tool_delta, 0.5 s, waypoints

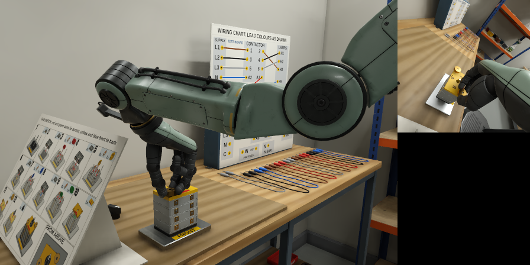R -61 257 685, 0 100 2, 75 -1 67, 16, tips 19 39 148, 31 74 149, 8 75 149, -14 51 68. Base. Camera 399, 0 19 98, 100 -2 0

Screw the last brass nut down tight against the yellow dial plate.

R500501499500499509507t501497500i500503500m500503500r500500500 B500500500
